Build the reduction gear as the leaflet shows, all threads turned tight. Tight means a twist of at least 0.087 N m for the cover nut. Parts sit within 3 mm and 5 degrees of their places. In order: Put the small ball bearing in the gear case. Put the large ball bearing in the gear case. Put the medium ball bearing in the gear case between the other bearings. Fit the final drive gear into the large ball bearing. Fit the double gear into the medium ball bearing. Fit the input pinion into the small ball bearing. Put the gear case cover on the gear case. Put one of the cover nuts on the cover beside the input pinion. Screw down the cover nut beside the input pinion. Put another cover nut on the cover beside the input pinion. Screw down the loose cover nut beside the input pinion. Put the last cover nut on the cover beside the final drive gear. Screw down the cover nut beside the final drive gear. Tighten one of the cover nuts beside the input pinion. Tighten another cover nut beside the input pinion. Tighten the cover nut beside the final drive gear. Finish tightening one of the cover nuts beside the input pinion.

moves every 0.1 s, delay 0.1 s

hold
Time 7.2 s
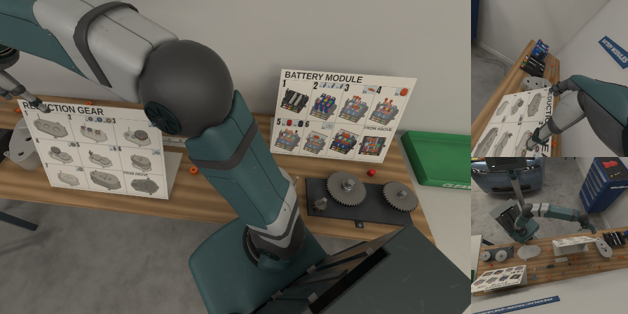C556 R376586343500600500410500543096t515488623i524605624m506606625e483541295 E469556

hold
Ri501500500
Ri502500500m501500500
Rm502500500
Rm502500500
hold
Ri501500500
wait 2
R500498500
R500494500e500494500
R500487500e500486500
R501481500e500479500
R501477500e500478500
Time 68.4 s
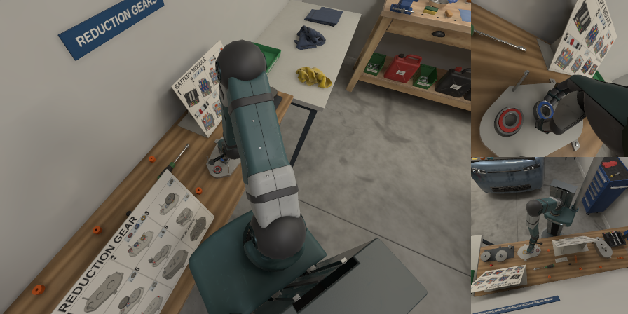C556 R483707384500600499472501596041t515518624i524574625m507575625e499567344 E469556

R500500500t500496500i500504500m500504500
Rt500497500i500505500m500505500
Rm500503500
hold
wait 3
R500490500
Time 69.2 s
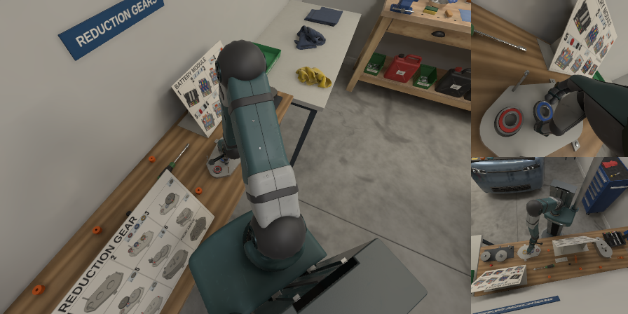C556 R483706384500600499472501596051t515514624i524579625m507579625e499567344 E469556

R498478500
R493465500500499500500
R485459500500497500500
R472463500500494500500
R460471500500491500500
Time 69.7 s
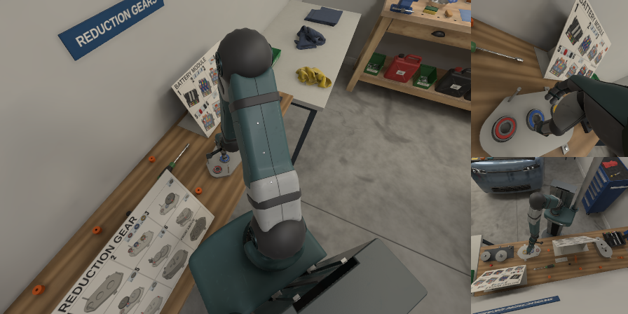C556 R480694384500600500470500596051t515513624i524579625m507579625e500556335 E469556

R451482501500489500500
R445490500500488500500t500501500m500501500
R443494498500488500500
R442495496500488500500
R442495491500488500500
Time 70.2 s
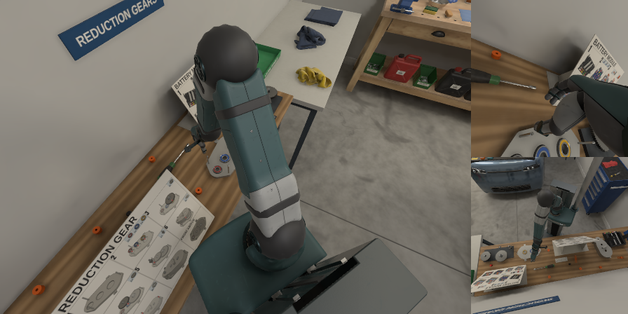C556 R456685384500600499453501588051t515514624i524579625m507580625e491553327 E469556

R444496485500489501500
R446495479500489501500
R449495473500488500500
R451494468500488500500
R454494465500488501500
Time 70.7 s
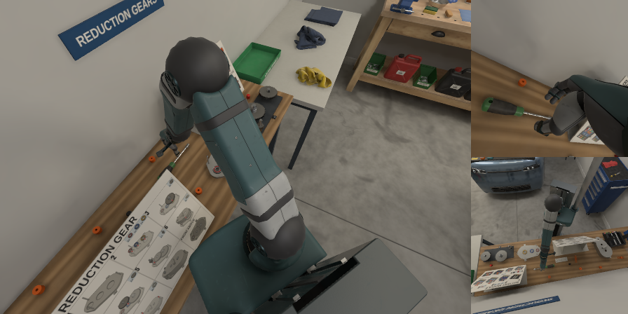C556 R428682377500600499435501576050t515514624i524579625m507580625e480554322 E469556

R457495461500488501500
R459495459500488500500
R462495458500489500500
R466495460500490501500
R474496466500492501500
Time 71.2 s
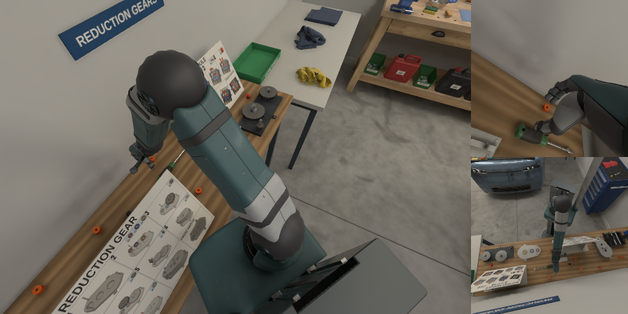C556 R407679358501600500420501560050t515514624i524579625m507580625e472554313 E469556

R481497474499494500500
R489498485
R496499494500499500500
R499500498
hold
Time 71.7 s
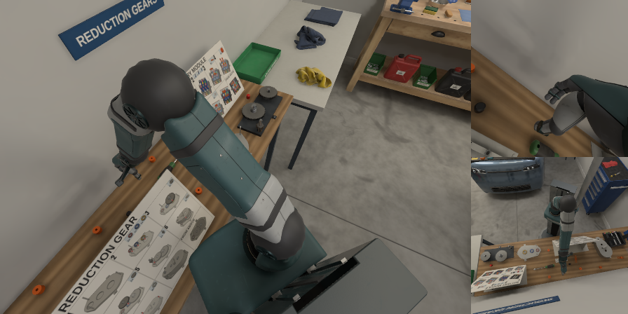C556 R398678347500600499415501553050t515514624i524579625m507580625e469554308 E469556

R500500499500500500500
R500500500
B500500499
B500500493
B500500484
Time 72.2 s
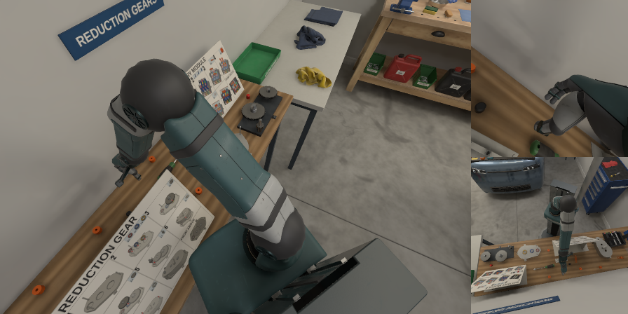C556 R398678347500600499415501552050t515514624i524579625m507580625e469554308 E469556

B500500474
R501500501 B500500466
B500500458
B500500451
B500500444
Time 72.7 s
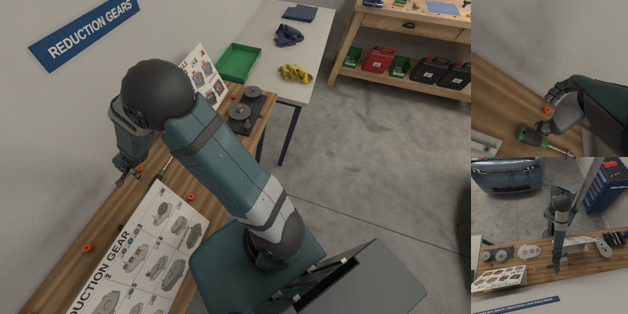C556 R398678347500600499415501552050t515514624i524579625m507580625e468554307 E469556

R500499501 B500500437
B500500431
R501500501 B500500427
B500500423
B500500419
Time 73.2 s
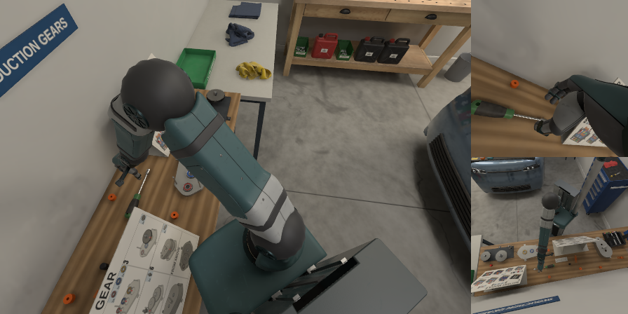C556 R398678347500600499415501553050t515514624i524579625m507580625e468554307 E469556

B500500416
B500500414
B500500414
B500500414
B500500415
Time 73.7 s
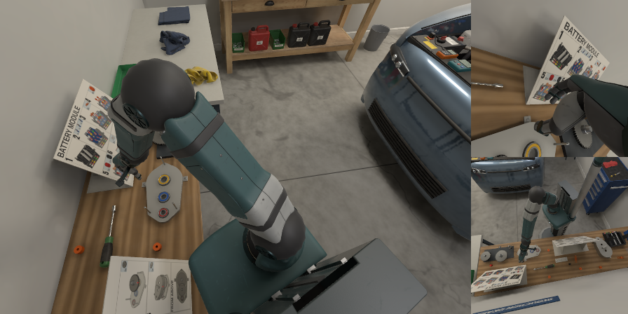C556 R398678347500600499415501553050t515514624i524579625m507580625e468554307 E469556

B500500417
B500500420
B500500424
B500500428
B500500433
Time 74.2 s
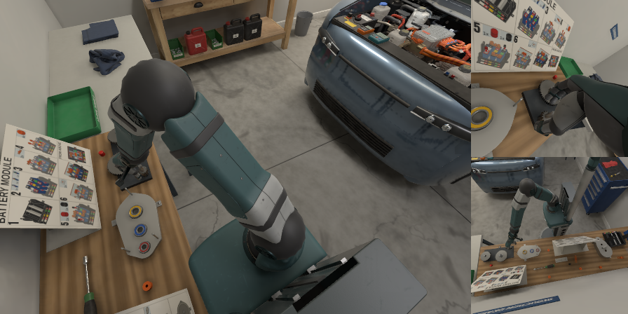C556 R398678347500600499415501553050t515514624i524579625m507580625e468554307 E469556

B500500439
B500500447
B500500454
R500500500 B500500461
B500500469
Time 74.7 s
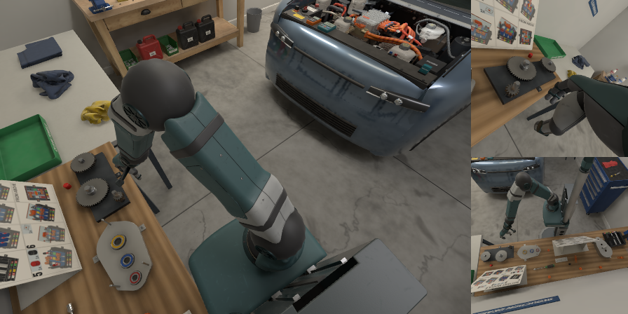C556 R398678347500600499415501553050t515514624i524579625m507580625e468554307 E469556

R500500499 B500500478
R500499499 B500500486
R499499499 B502500494
B511500499
B526500501
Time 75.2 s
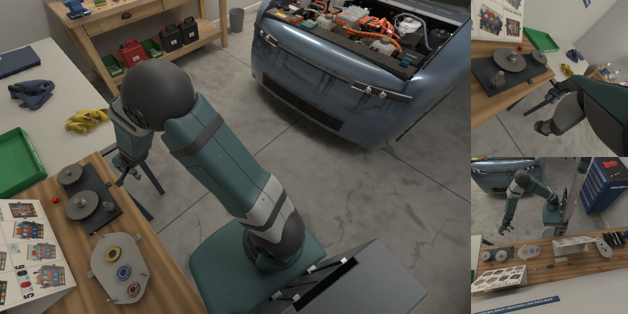C556 R398678347500600499415501552050t515514624i524579625m507580625e469554308 E469556

B541500500
B550500500
B551500500
B543500500
B528500500
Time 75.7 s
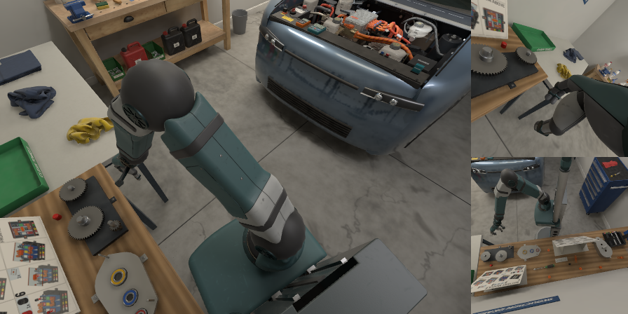C556 R398678346500600499415501552050t515514624i524579625m507580625e470554305 E469556

hold
hold
hold
hold
hold
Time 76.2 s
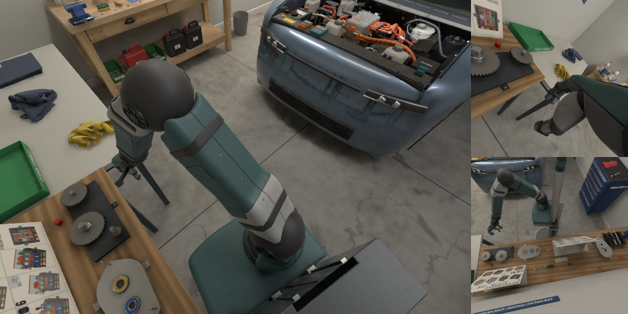C556 R398678347500600499415501552050t515514624i524579625m507580625e468554309 E469556

hold
hold
E503500
E518500
E544501
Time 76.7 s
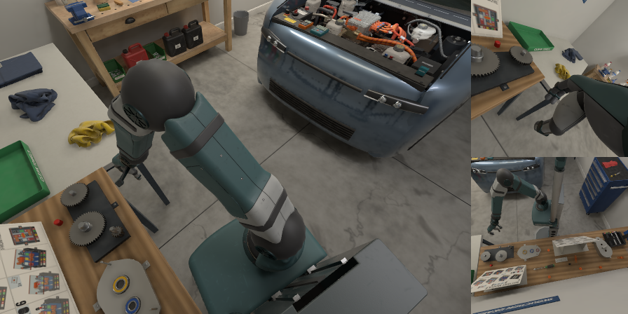C556 R399678347500600499415501553050t515514624i524579625m507580625e469554308 E470556

E577502
E608502
E634503
E652503
E662503
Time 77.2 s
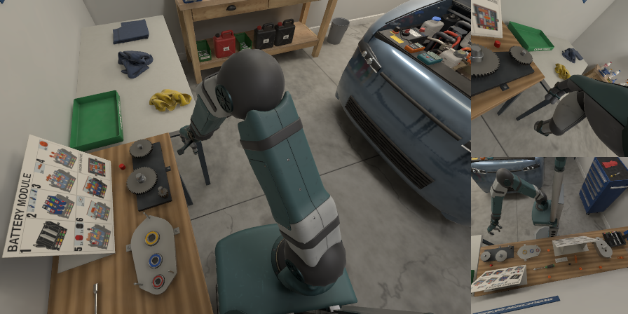C557 R463678379500600499449501586050t515514624i524579625m507580625e508554312 E497557

E661503
E651503
E631503
E603502
E569501
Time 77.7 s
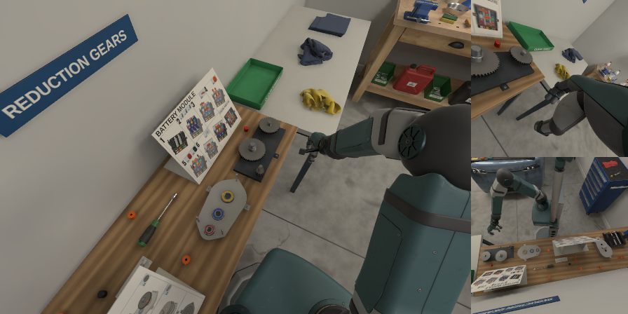C558 R578678358499600500525501597050t515514624i524579625m507580625e562553279 E542558

hold
hold
hold
hold
hold
hold
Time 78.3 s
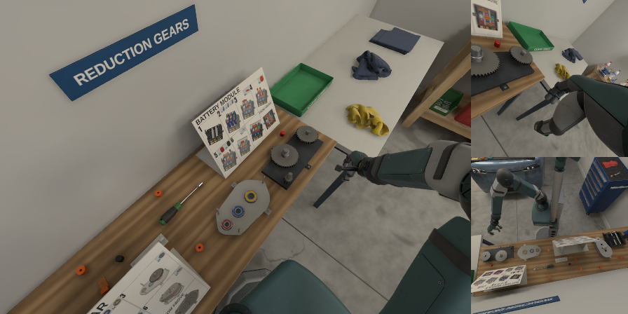C558 R599678341499600500542501591050t515514624i524579625m507580625e569553266 E553558

hold
R492501505500498500500t500501500i500499500m500499500
R484502512500496500500
R474503519500493500500
R467504524500492500500m500499500
R461504527500491500500
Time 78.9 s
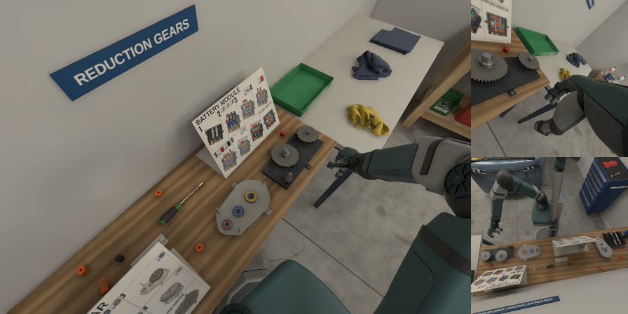C558 R592678347500600499536501593049t515515624i524578625m507579625e567555269 E553558

R458504529500490500500
R457504530501490500500
R457505530501491500500
R457505530500491500500
R457504530500491500500
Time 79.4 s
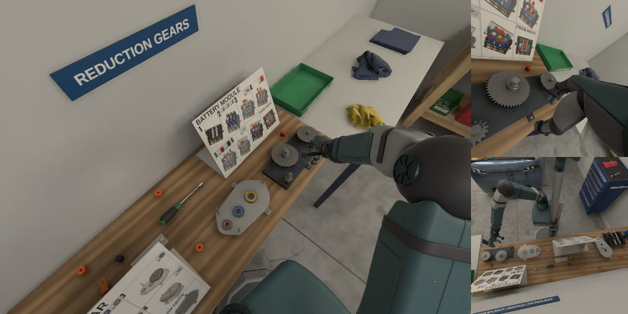C558 R571681362500600499519501598049t515515624i524578625m507578625e559560277 E553558

R461504527501492500500
R466503523501494500500
R475502517501496500500
R482501512501497500500
R490501506
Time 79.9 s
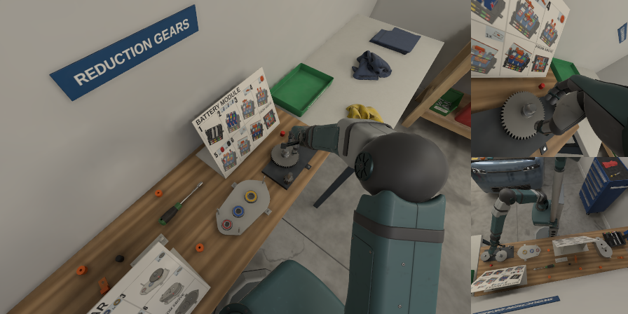C558 R554683374500600500508500600049t515515624i524578625m507578625e551567283 E553558

hold
R499499500500500500500
hold
R500500500
hold
hold
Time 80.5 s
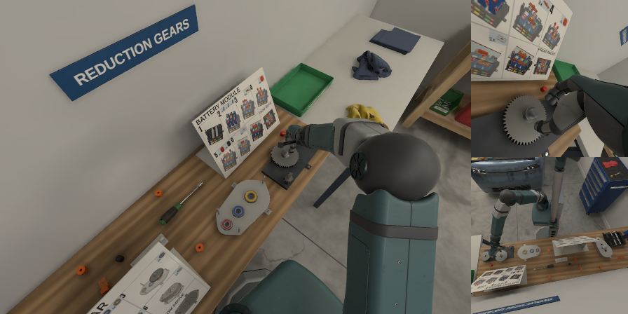C558 R552683375500600500506500600049t515515624i524578625m507578625e550568284 E553558

hold
R500508502
R499518504
R499528506
R499532506
R499531504
